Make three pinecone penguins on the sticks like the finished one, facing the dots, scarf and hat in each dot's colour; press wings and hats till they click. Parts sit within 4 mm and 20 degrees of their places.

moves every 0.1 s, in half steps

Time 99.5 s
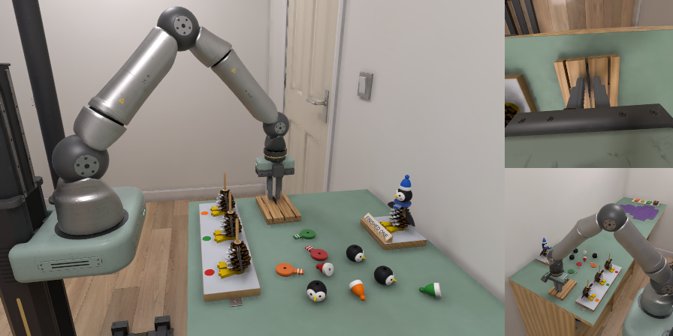C520 R518614490500600500598500521014e456491470

R500506500
hold
hold
R500500500500500500497
R500500500500500500496
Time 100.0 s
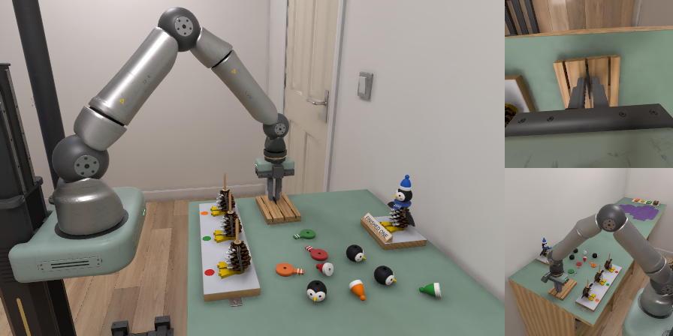C520 R518614490500600500598500521009e456492470

hold
R500500500500500500497
hold
R500500500500500500497
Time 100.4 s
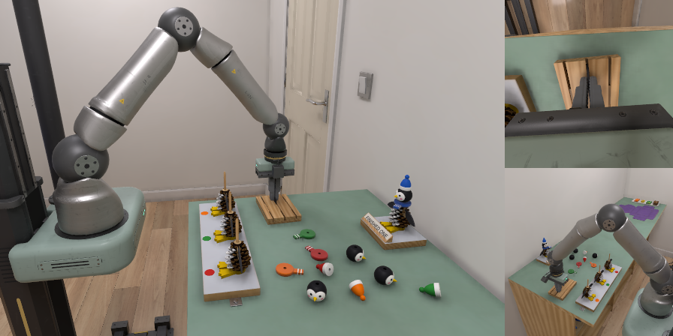C520 R518614490500600500598500521002e456492470

hold
hold
R500492500
R500478500
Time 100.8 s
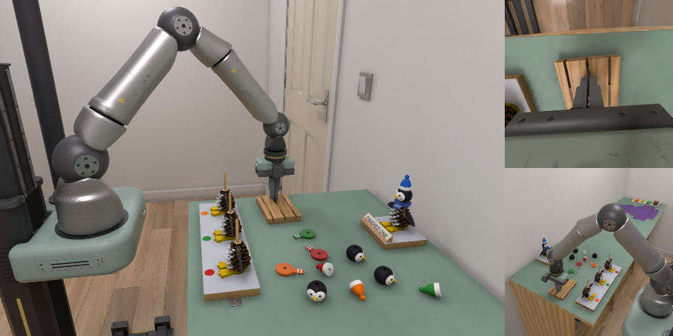C520 R518613490500600500598500521002e456491470

R498462496500500500509
R495448489
R486442462
R475446421
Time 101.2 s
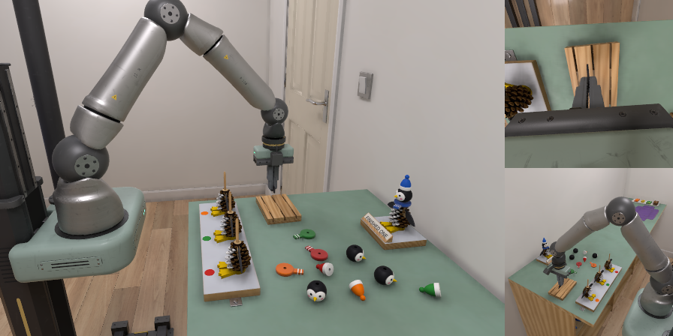C520 R515601484500600500598500521002e450485466

R466454395500502500500
R461462388
R461468388498502501500
R462470386
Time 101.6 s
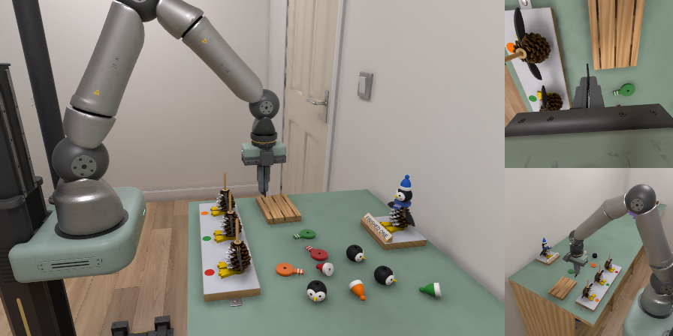C520 R507593458500600500598499520002e440476452

R462470386498502501500
R463470387500504500500
R462474386
R462482384501502502500
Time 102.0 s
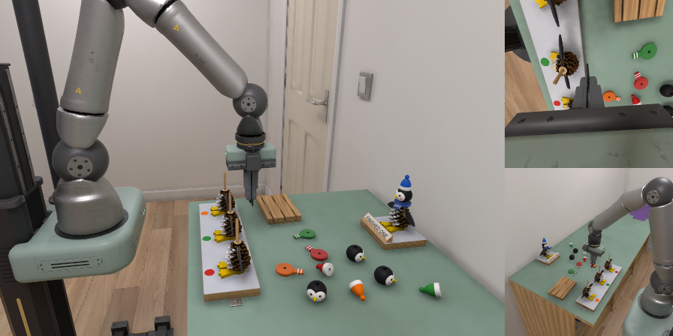C520 R500587436501600501598499518002e430470441

R462500390
R467520401498502501500
R476528423
R484528452
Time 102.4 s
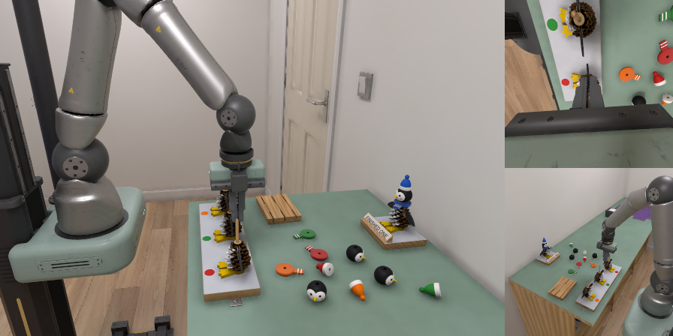C520 R492591413500600501599500517002e429470435

R492522477
R497516493
R500508500
hold
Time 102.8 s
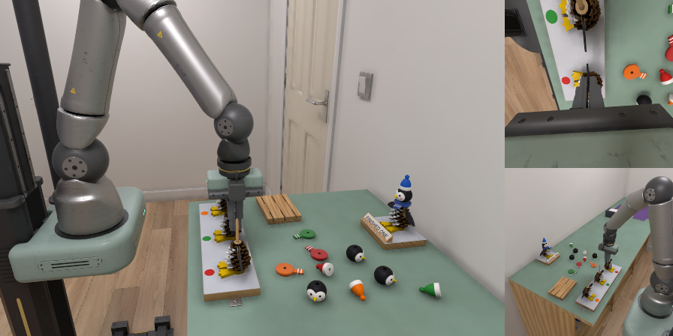C520 R491594411500600500599500517002e432471435

R500500500
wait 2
R501502502500500500492
R499506503
R499510503
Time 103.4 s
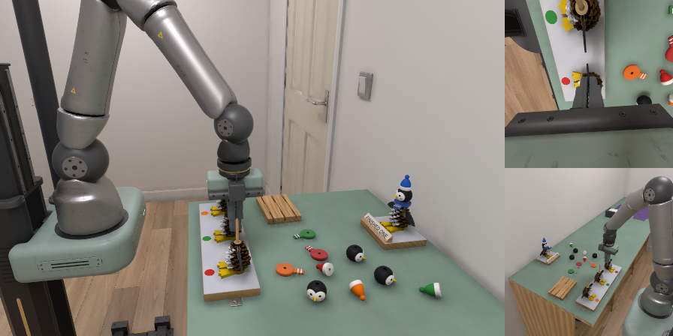C520 R491595412500600500599500517002e432471435

R500514500
R500518500
R500522500
R500522500
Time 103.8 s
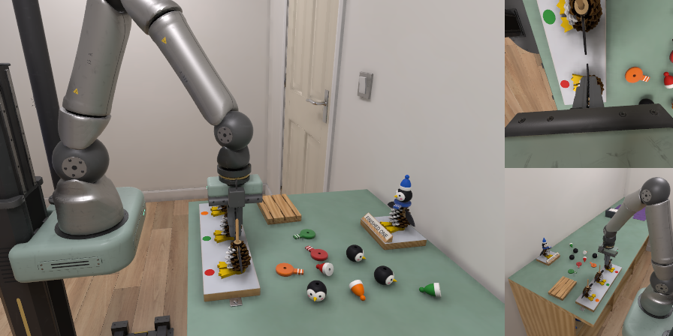C520 R491598412500600500599500517002e436472435

R500522500
R499518498
R501516497
R502518499
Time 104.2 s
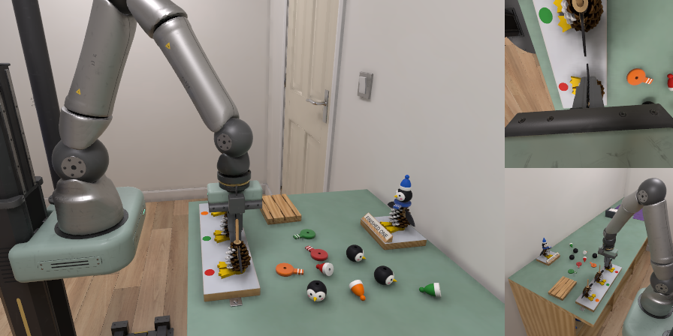C520 R491601412500600500599500517002e438473435

R502520499
R500522500
hold
hold
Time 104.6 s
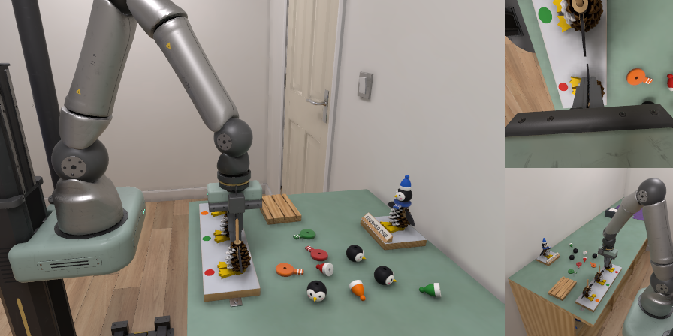C520 R491601412501600499599500517002e438473435

R499510498
R499500498
R501496497
R501494497
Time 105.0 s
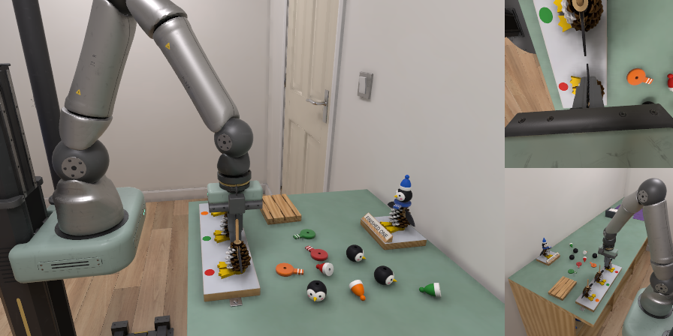C520 R491601411500600501599500517002e438473435

R500494500
hold
hold
hold
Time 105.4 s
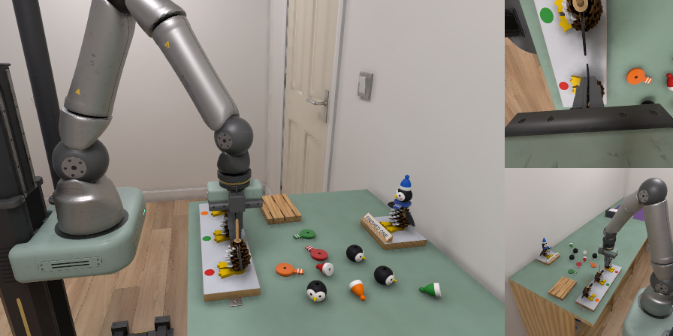C520 R491600411500600500599500517002e437473435

R500504500
R502508499
hold
hold
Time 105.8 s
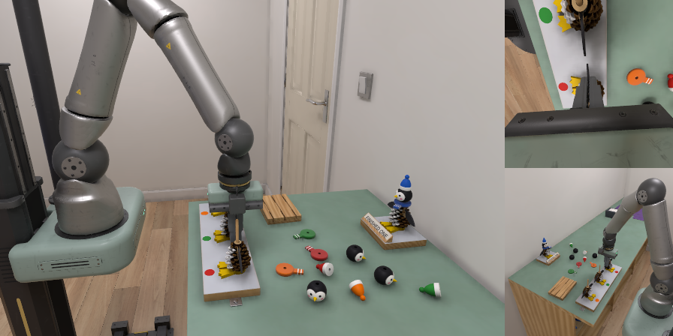C520 R491601411500600501599500516002e438473435

R499500498500500500516
hold
hold
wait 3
R507478501
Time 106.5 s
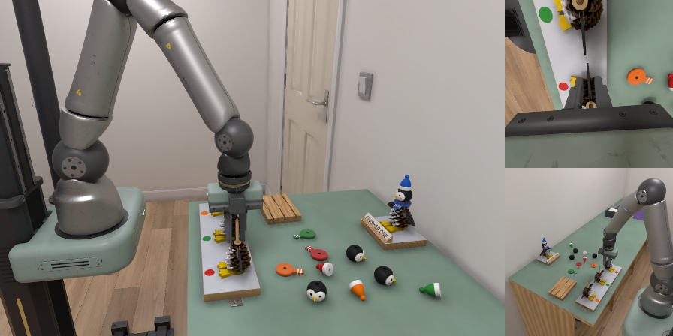C520 R491601411500600501599500516018e438473435

R521460504502500499500
R556476513511500500500
R589504521521500504500
R604518525529500507500
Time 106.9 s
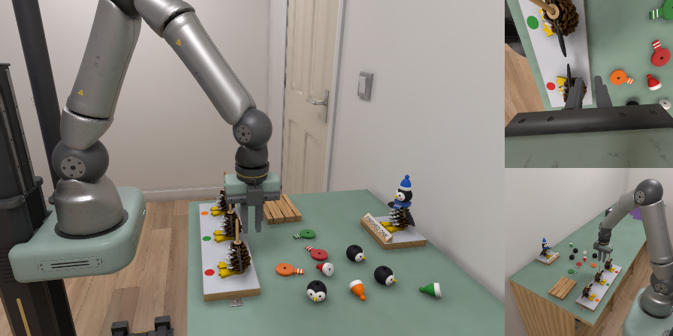C520 R503597414499600509599500517018e444475434

R605520527535500505500
R607522526536500504500
R605524527535500505500
R595520525530500505500
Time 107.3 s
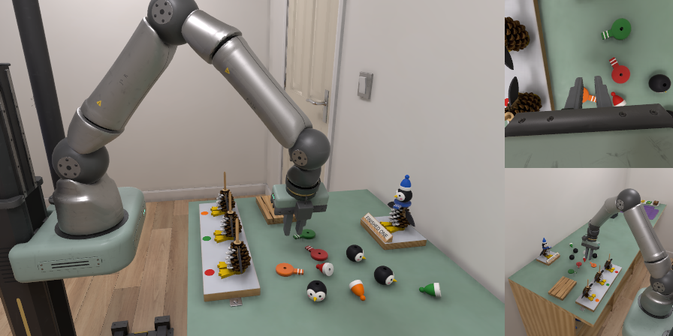C520 R526601420494594534599500517018e465490428

R584518519520502502500
R559512512511502500500
R534508509
R514504503
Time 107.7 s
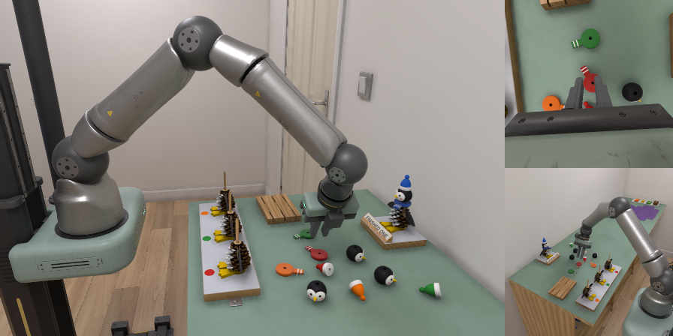C520 R540604423493590543599500516018e475500424

R504502500
hold
hold
R500500500500500500540
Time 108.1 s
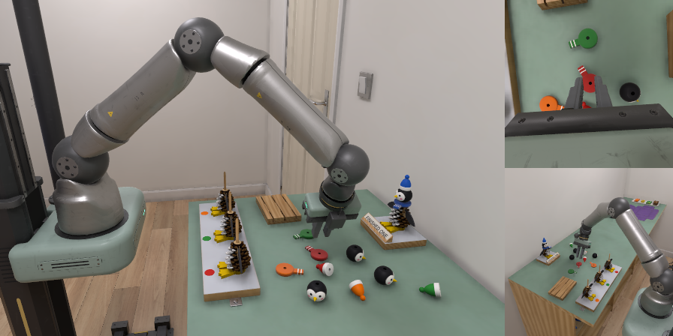C520 R540604423493590543599500516019e475500424

R500500500500500500540
R500500500500500500530
hold
R500504500
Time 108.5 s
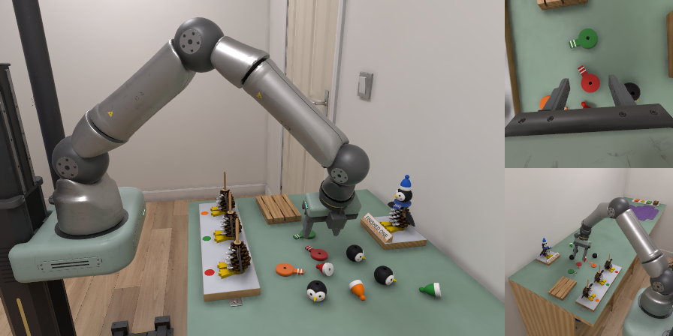C520 R540604423493590543599500516062e475500424

R501526502
R501548502
R501552502
R500544500
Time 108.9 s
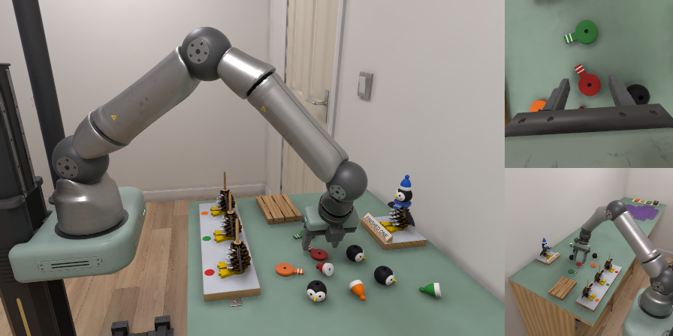C520 R541614423493590543599500516062e478504423

R500534500
R500524500
R500510500
hold
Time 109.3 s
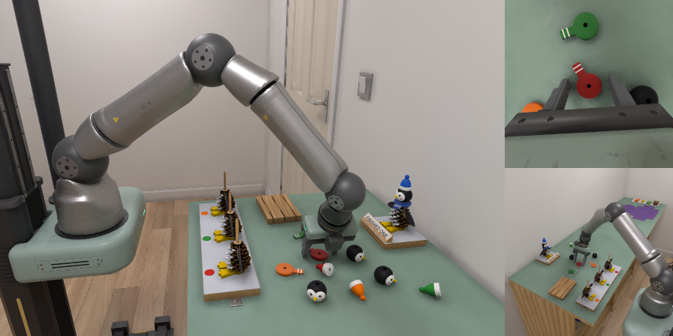C520 R541618423493590543599500516062e480507423

hold
R500500500500500500472
hold
hold
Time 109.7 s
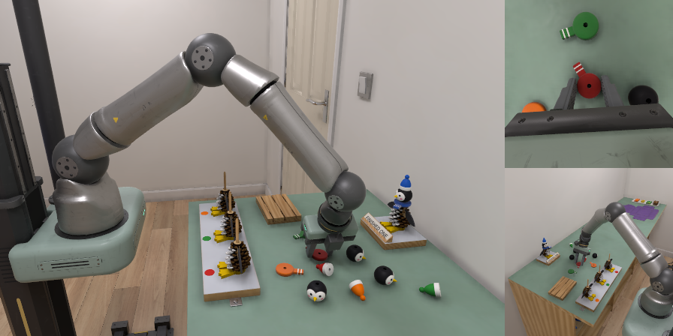C520 R541618423493590543599500516038e480507423

hold
R495486498500498500500
R487458495500496500500
R474438489500482500500
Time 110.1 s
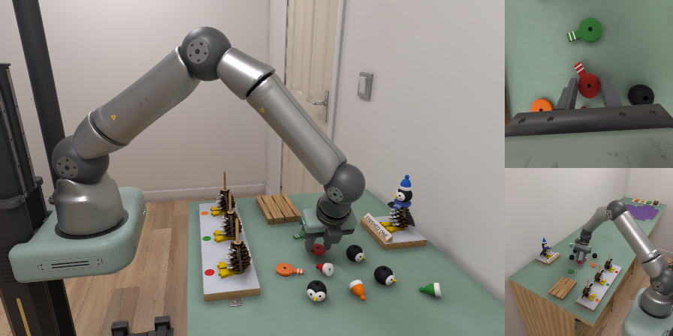C520 R538612423492590543598500519036e478504423

R456434484500460500500
R447436481500442500500
R444440480500434500500
R446444480501434502500
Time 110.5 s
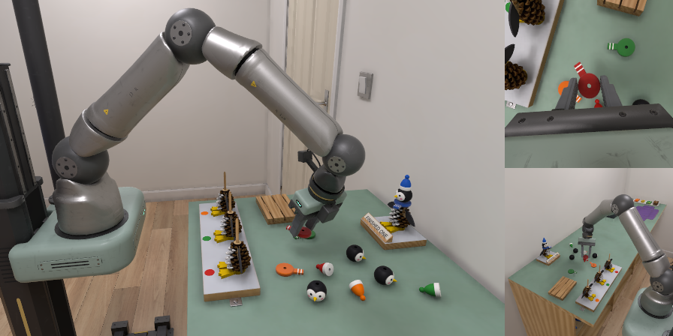C520 R527598418475590535581499559036e471496423

R448446479501434502500
R448446479500432500500
R448446479498432501500
R449448476498434501500
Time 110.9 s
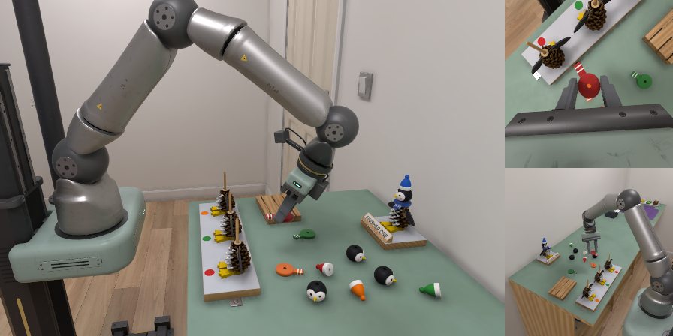C520 R515586413461590518541500591036e464489425

R449450476501434502500
R445454473501434502500
R443458472498434501500
R438474472498440501500
